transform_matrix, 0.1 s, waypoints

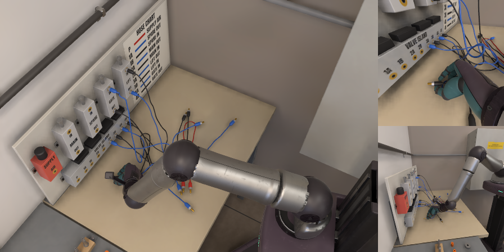R 688 -94 13, 63 -4 -78, -6 -100 0, 9, tips 16 30 124, 16 63 125, 7 44 66, -10 42 59, -22 41 54. Base. Camera 245 507 1280, 16 -57 -80, -96 -27 0
matrix: 0.776 -0.065 0.627 0.688 -0.050 -0.998 -0.041 -0.094 0.629 0.000 -0.778 0.013; gripper: 0.009; thumb: 0.016 0.030 0.124; index: 0.016 0.063 0.125; middle: 0.007 0.044 0.066; ring: -0.010 0.042 0.059; little: -0.022 0.041 0.054
base: 0.000 0.000 0.000

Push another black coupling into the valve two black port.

matrix: 0.768 0.056 0.638 0.689 0.044 -0.998 0.034 -0.096 0.639 0.002 -0.770 0.014; index: 0.015 0.066 0.125; middle: 0.006 0.044 0.067; little: -0.021 0.041 0.054
